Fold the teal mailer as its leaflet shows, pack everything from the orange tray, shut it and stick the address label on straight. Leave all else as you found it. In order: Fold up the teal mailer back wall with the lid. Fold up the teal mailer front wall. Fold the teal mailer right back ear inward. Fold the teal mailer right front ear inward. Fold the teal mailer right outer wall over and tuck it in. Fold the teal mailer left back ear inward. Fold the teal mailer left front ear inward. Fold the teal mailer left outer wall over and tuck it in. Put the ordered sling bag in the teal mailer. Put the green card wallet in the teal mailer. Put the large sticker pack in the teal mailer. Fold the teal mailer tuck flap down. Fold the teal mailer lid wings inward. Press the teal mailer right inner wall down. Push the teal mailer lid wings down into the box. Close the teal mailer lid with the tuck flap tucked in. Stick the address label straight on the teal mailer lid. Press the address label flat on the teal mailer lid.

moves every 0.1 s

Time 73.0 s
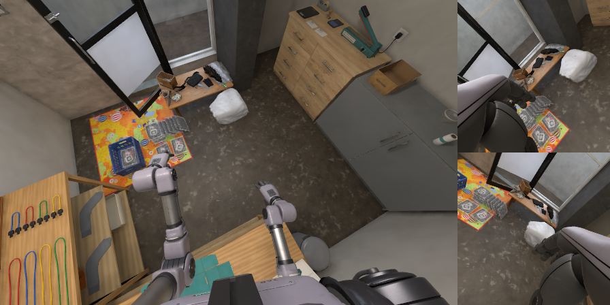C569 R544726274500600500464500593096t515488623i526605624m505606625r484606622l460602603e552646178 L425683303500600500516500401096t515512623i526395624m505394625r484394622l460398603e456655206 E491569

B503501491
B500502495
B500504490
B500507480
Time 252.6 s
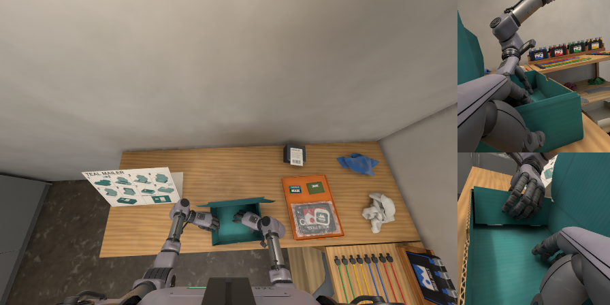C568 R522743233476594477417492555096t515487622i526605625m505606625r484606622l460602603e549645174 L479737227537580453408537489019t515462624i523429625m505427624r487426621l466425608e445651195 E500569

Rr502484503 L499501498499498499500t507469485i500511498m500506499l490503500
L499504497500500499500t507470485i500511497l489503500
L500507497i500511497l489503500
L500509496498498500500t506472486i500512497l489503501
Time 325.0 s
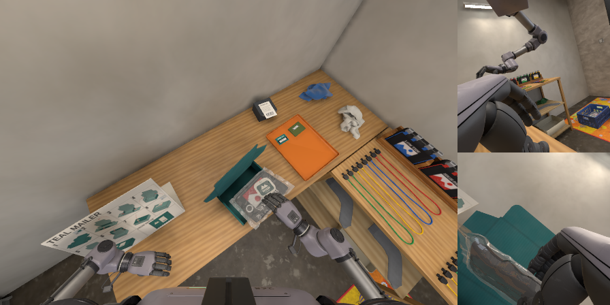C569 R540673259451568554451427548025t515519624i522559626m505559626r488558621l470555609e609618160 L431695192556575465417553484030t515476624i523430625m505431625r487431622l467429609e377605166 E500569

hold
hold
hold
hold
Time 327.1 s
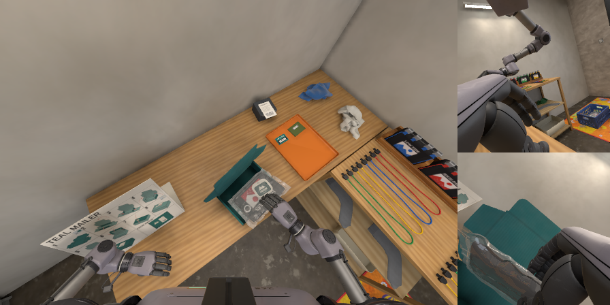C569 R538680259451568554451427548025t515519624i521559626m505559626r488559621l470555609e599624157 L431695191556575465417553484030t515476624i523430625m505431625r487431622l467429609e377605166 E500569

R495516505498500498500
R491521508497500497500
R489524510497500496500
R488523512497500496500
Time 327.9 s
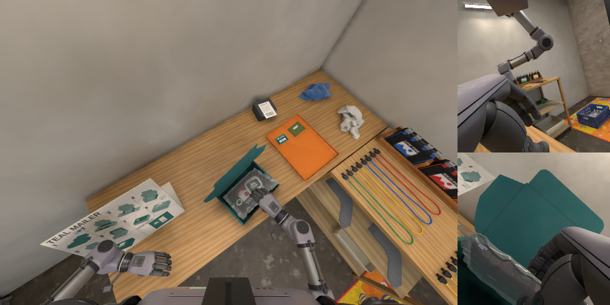C569 R530696267456575550447434553025t515519624i522559626m505559626r488558621l470554609e571639160 L431695191555576465417553484030t515476624i523430625m505431625r487431622l467429609e377605166 E500569

R493508507
R496505504
hold
hold
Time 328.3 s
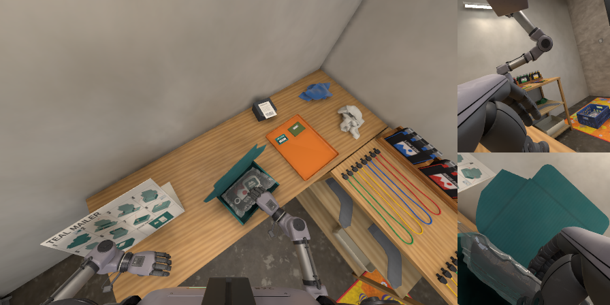C569 R528698269456575549447434553025t515519624i522559626m505559626r488558621l470554609e568641162 L431695191555576465417553484030t515476624i523430625m505431625r487431622l467429609e377605166 E500569

hold
R501502500497500497500t501519496i499488496m500493497r500499500
R501505500494500494500t500507499i500496499m500498499r500499500
R500505499494500494500t500499500i500501500m500501500r500501500l500501500
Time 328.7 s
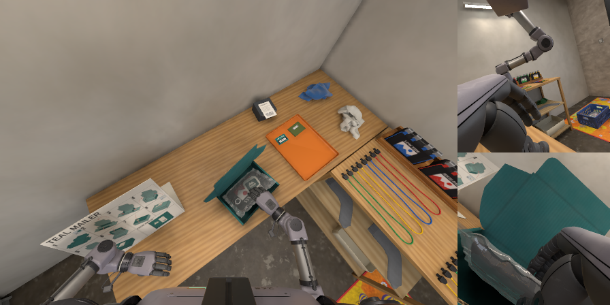C569 R529700268460579546444439556026t515519624i522560626m505560626r488558622l470554609e565641162 L431695191556576465417553484030t515476624i523430625m505431625r487431622l467429609e377605166 E500569

R501504499494500494500
R502504498494500494500t500501500m500501500r500502500l500502500
R501503499495500494500t500502500i500501500m500501500
R501503498495500494500t500500499i500502500m500502500r500503500l499503500
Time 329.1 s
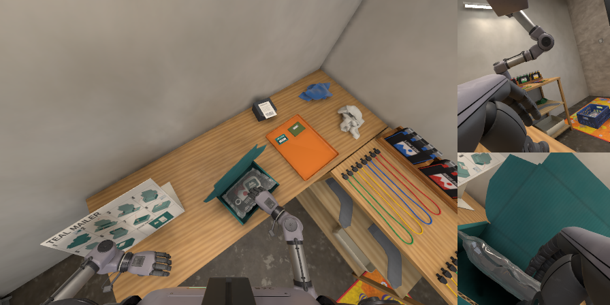C569 R529701268467586539439449560034t515514625i522563626m505562626r488560622l470556609e559642161 L431695191556576465417553484030t515476624i523430625m505431625r487431622l467429609e377605166 E500569

R501502498494500494500t500499499i501507499m500508499r499508500l498508500
R501501498494500494500t500497500i501515499m500514499r499509500l497514500
R501500500495500495500t500495500i502519498m500514499r499513500l497514501
R501500499496500496500t500491500i501515499m500514500r499512500l496517500
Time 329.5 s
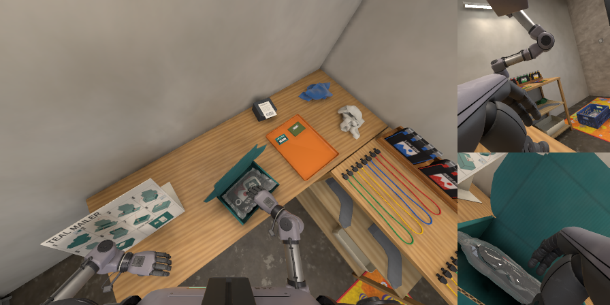C569 R530702267474591532435459564055t515509624i524581625m505577625r487573622l467572610e553642162 L431695191555576465417553484030t515476624i523430625m505431625r487431622l467429609e377605166 E500569

R502499499496500496500t500489499i501509500m500511500r499513500l497514500
R502498498496500495500t500486499i501507501m500510500r499514500l498512500
R501498498496500495500t500485499i501508501m500510500r499514500l498509499
R501496498497500497500t500486498i501509500m500510500r499512500l498508498
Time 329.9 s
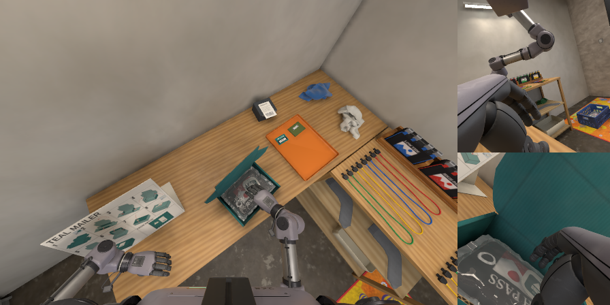C569 R531701266480594526433467566084t515492623i525592626m505591625r485591622l463588609e548642162 L431695191555576465417553484030t515476624i523430625m505431625r487431622l467429609e377605166 E500569

R501494499498501498500t500490498i501507500m500508500r499509500l498508497
R501492500l499505498
R499489501499500499500r500502500
R498485501t501501500
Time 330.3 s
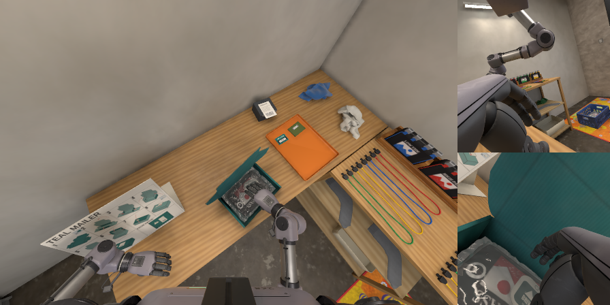C569 R531697266482595525432469567096t515485622i525597625m505597625r485598622l462594607e545642162 L431695191556575465417553484030t515476624i523430625m505431625r487431622l467429609e377605166 E500569

R498483502t500506502
R499480501t500507502
R500478501t500506502
R500479500t500504501
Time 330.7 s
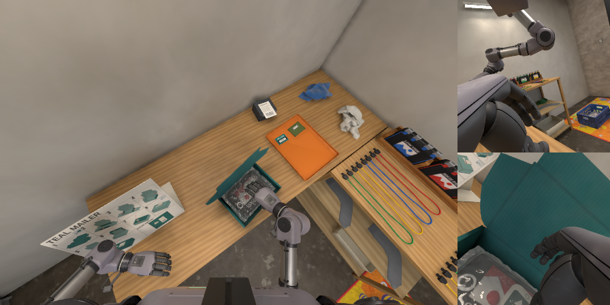C569 R531688266482595525432469567090t515492624i525597625m505597625r485598622l462594607e541641162 L431695191556575465417553484030t515476624i523430625m505431625r487431622l467429609e377605166 E500569

R499485500t500504501
R499493500t500503500
Rt500503500
hold
hold
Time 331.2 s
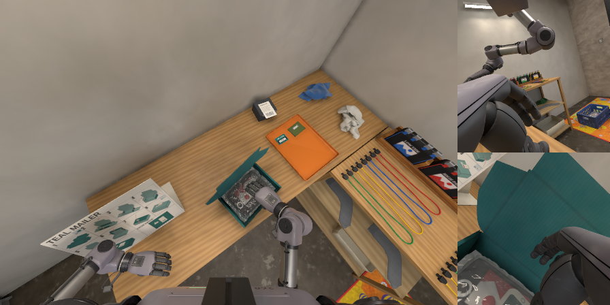C569 R530685266482595525432469567086t515497624i525597625m505597625r485598622l462594607e539641162 L431695191556576465417553484030t515476624i523430625m505431625r487431622l467429609e377605166 E500569

B500499501
B499496505
R501500500 B497491514
B494485525
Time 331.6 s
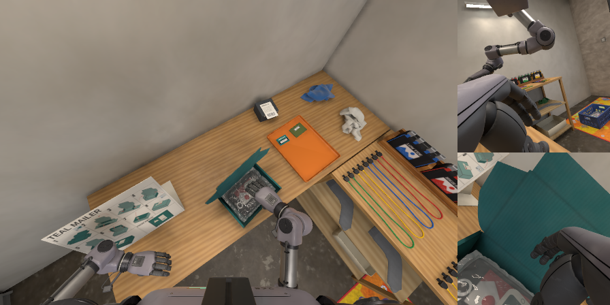C569 R531685266481595525432469566085t515497624i525597625m505597625r485598622l462594607e539641162 L432695191556576466417553483030t515476624i523430625m505431625r487431622l467429609e377605166 E500569

B492479536
B490473545
B488467554
B487463560
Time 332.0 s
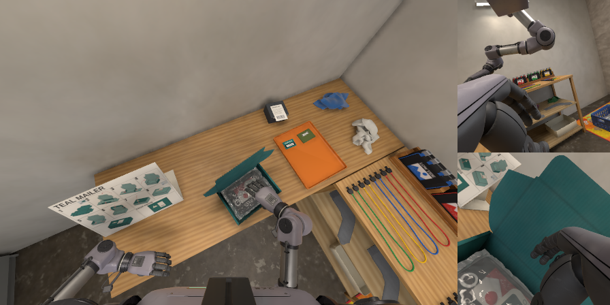C569 R530689266481595524431470565085t515497624i525597625m505597625r485598622l462594607e539644162 L433698188556576467418553481030t515476624i523430625m505431625r487431622l467429609e376608165 E500569

B486458567
R501500500 B486456571
B485454576
B484452579
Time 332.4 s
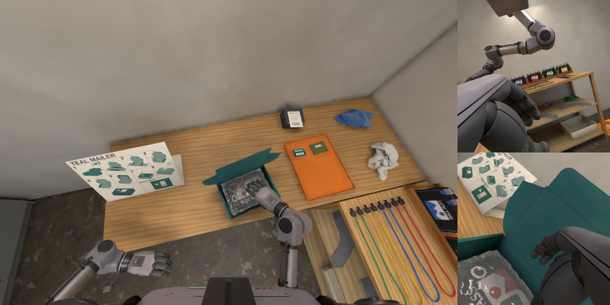C570 R532686264481595524430470565085t515497624i525597625m505597625r485598622l462594607e541641161 L435695186557576467418553480030t515476624i523430625m505431625r487431622l467429609e378605163 E500569

B484451580
B484451579
B485452579
B485455574
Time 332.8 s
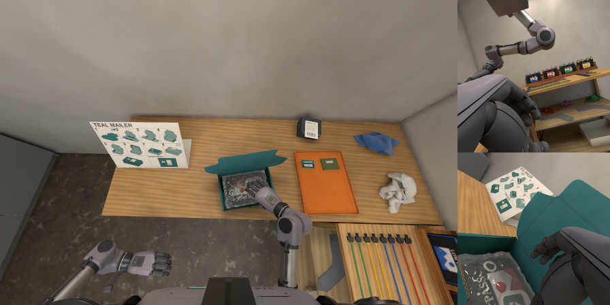C569 R529685268481595524430470565085t515497624i525597625m505597625r485598622l462594607e538640165 L432695190557575467418553481030t515476624i523430625m505431625r487431622l467429609e375605168 E500569

B486457570
B487461563
B488465557
B490471549
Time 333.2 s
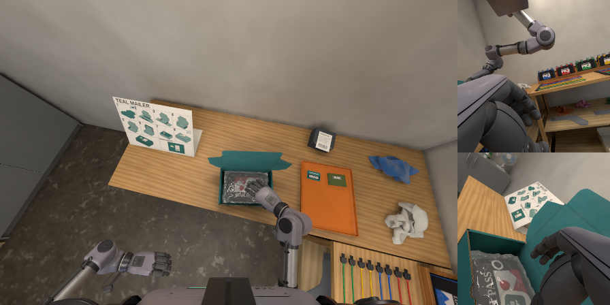C568 R528684270481595524430470565085t515497624i525597625m505597625r485598622l462594607e538640166 L431694192557576467418553481030t515476624i523430625m505431625r487431622l467429609e375604169 E500569

B491476540
B493483529
B496489518
B498495508
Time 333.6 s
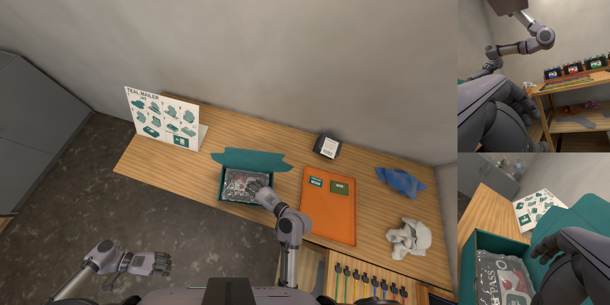C569 R528683266481595524432470566085t515497624i525597625m505597625r485598622l462594607e538639162 L429693190556576466417553483030t515476624i523430625m505431625r487431622l467429609e375603164 E500569

hold
hold
hold
hold
hold
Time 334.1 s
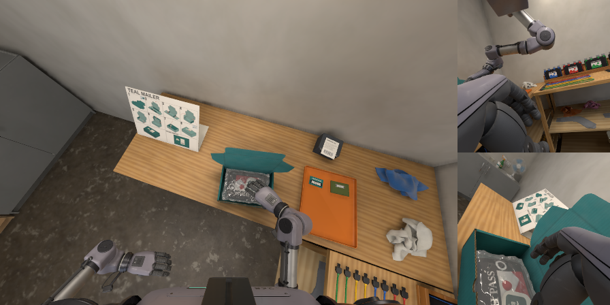C569 R528683266481595525432469567085t515497624i525597625m505597625r485598622l462594607e538639162 L429693190556576466417553483030t515476624i523430625m505431625r487431622l467429609e375603164 E500569

hold
R510501501499503500500
R523503502498506500500
R536505502497509500500
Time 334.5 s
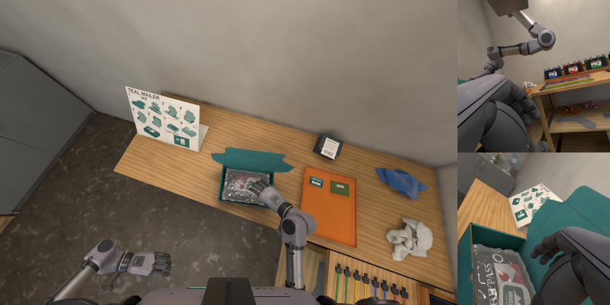C569 R535684266483596524436471571085t515497624i525597625m505597625r485598622l462594607e545639161 L429693190556576466417553483030t515476624i523430625m505431625r487431622l467429609e375603164 E500569

R545507503496512499500
R551507505495513499500
R552506506496513499500
R553506506496513499500
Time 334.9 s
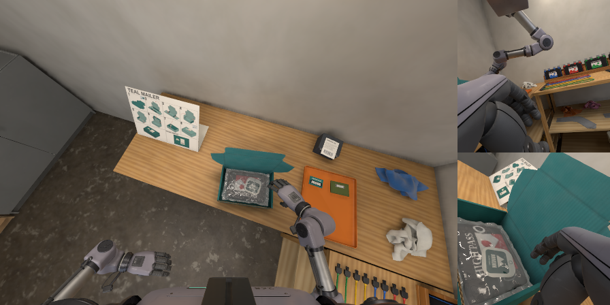C569 R557687268487597520451477584085t515497624i525597625m505597625r485598622l462594607e574636159 L429693190556575466417553483030t515476624i523430625m505431625r487431622l467429609e375603164 E500569

R553507506496513499500
R554507507496513499500
R554506507496513499500
R554507507496513499500
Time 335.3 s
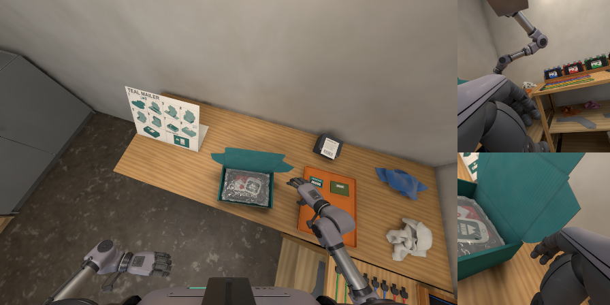C569 R580690271491598515467483593085t515497624i525597625m505597625r485598622l462594607e600625163 L429693190556575466417553483030t515476624i523430625m505431625r487431622l467429609e375603164 E500569

R553507508496513499500
R553507508496513499500
R553507507497512499500
R553508507497512499500
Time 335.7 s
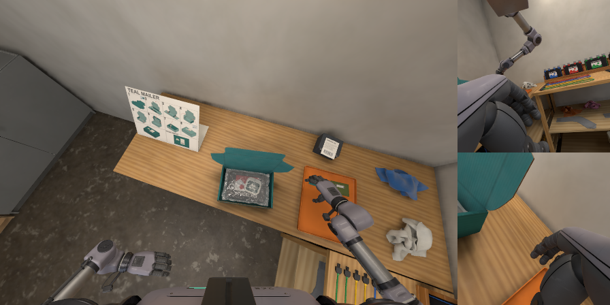C569 R603693274493599511485488598085t515497624i525597625m505597625r485598622l462594607e616614171 L429693190556575466417553483030t515476624i523430625m505431625r487431622l467429609e375603164 E500569

R552508508496512499500
R552508508496512499500
R553508507497512499500
R554508507497512499500
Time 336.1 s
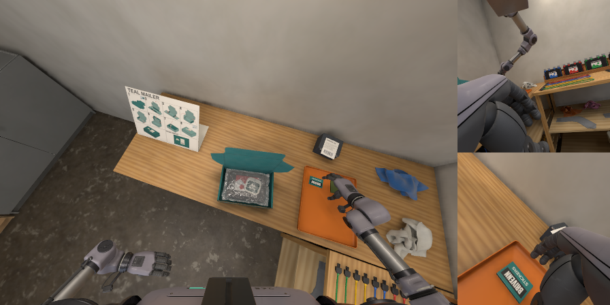C569 R626696277495600507503494600085t515497624i525597625m505597625r485598622l462594607e623609179 L429693190556575466417553483030t515476624i523430625m505431625r487431622l467429609e375603164 E500569

R553509507496512499500
R552509507496512499500
R548509506497511499500
R539508505497509499500
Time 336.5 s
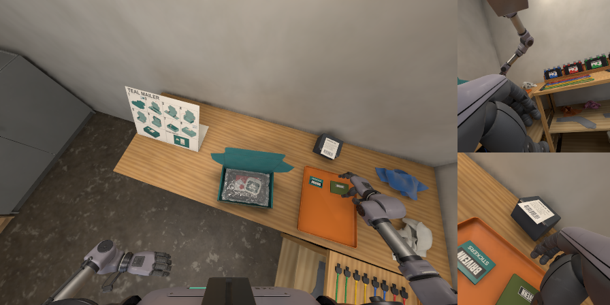C569 R648700280496600502519499598085t515497624i525597625m505597625r485598622l462594607e624611187 L429693190556576466417553483030t515476624i523430625m505431625r487431622l467429609e375603164 E500569

R527506503498506500500
R514504501499503500500
hold
hold
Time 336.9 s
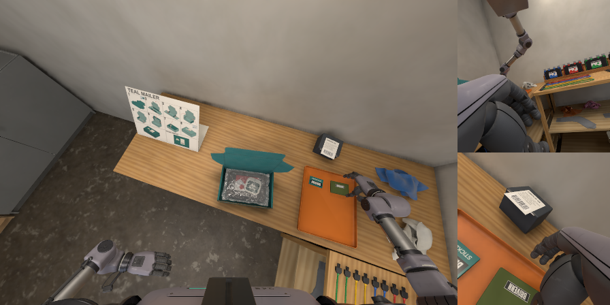C569 R653701280496600501523500597085t515497624i525597625m505597625r485598622l462594607e624613190 L429693190556576466417553483030t515476624i523430625m505431625r487431622l467429609e375603164 E500569

hold
hold
hold
R500511500
R500522499
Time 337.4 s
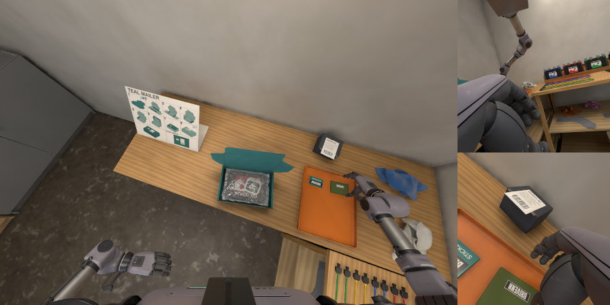C569 R653703280496600501523500597085t515497624i525597625m505597625r485598622l462594607e622615190 L429693190556575466417553483030t515476624i523430625m505431625r487431622l467429609e375603164 E500569

R498529498
R498528498
R499524499
R500517500
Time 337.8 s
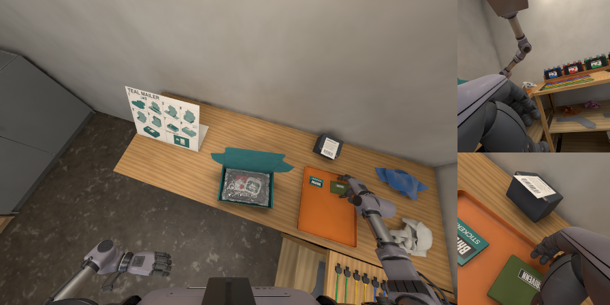C569 R652713280496600501523500597085t515497624i525597625m505597625r485598622l462594607e615624195 L429693190556576466417553483030t515476624i523430625m505431625r487431622l467429609e375603164 E500569

R500509500
R500503500
R500503499499501500500m500502501
hold
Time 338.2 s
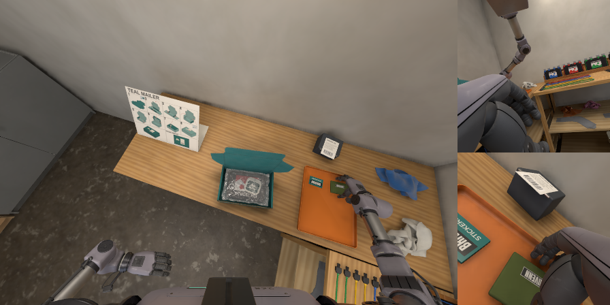C569 R652716280497600502523499597085t515497624i525597625m505596624r485598622l462594607e614626196 L429693190556576466417553483030t515476624i523430625m505431625r487431622l467429609e375603164 E500569

hold
Rt500502500i500498500m500498501r500499500l502491503
Rt500506500i500495500m500494501r500495500l502490503
R500504498t500509500i499492500m500490501r501492500
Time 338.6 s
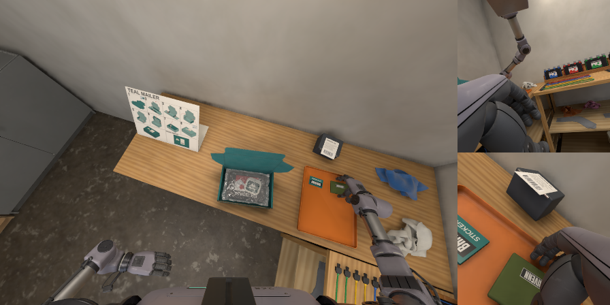C569 R653716281497600502524499597078t515500624i525593625m505594625r485594622l464585609e614626196 L429693190556576466417553483030t515476624i523430625m505431625r487431622l467429609e375603164 E500569

Rt500510500i499490500m500489501r501490500
R499504496t500506500i500495500m500495500r500495500
Rt500505500i500495500m500495500r500495500
Rt499500500i500501500m500495500r500496500
Rr500500499
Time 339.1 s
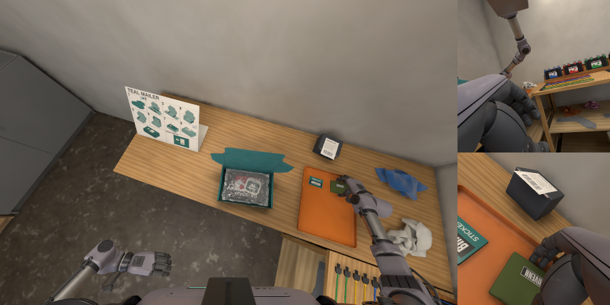C569 R653716281497600502524499597068t515505624i524588625m505589625r486586622l464584610e614626196 L429693190556576466417553483030t515476624i523430625m505431625r487431622l467429609e375603164 E500569

Rm500495501r500501500
Rt500503500i500499500m500499500r500499500l500498500
Rt500508500i500496500m500498500r500499500
R498503496t500511500i500495500
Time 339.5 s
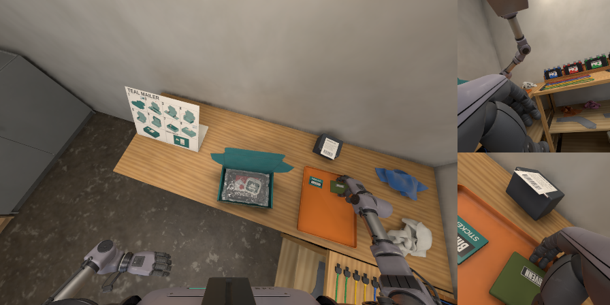C569 R653716280497600501524499597067t515506624i524587625m505589624r486587621l465582610e614626196 L429693190556575466417553483030t515476624i523430625m505431625r487431622l467429609e375603164 E500569

R498497497r500498500
R499489498i500495500m500496501l500499500
R500481499i500494500
R501477500
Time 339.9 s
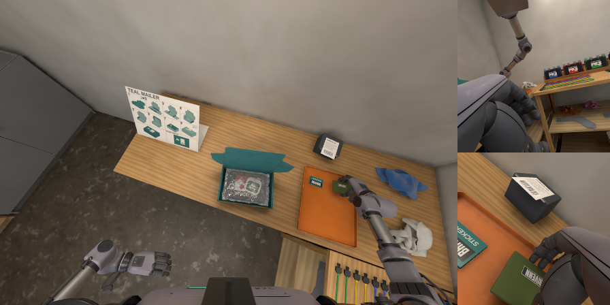C569 R652710280497600501524500597065t515507624i524587625m505587625r486586622l465581610e617623193 L429693190556575466417553483030t515476624i523430625m505431625r487431622l467429609e375603164 E500569

R500478500
R499483500
R499491500
R500497500
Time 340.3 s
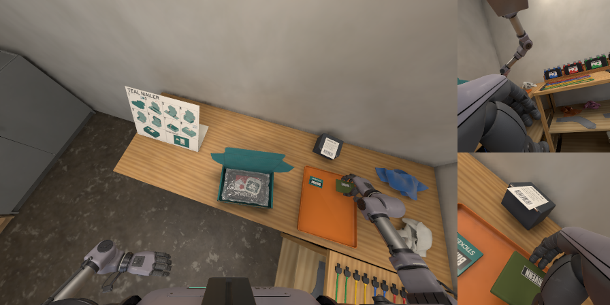C569 R652704280497600501524500597065t515507624i524587625m505587626r486586622l465581610e621616190 L429693190556575466417553483030t515476624i523430625m505431625r487431622l467429609e375603164 E500569

hold
hold
R489499500500496499500
R476498499501492499500
R463497496501488499500
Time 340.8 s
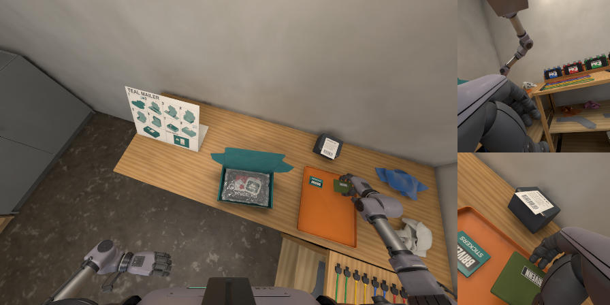C569 R648704280497600501518500598065t515507624i524587625m505587626r486586622l465581610e621616188 L429693190556576466417553483030t515476624i523430625m505431625r487431622l467429609e375603164 E500569

R454495495500484498500
R450493494500482498500t502509500m500497499r500499500
R449492493500481499500
R450491492500481499500
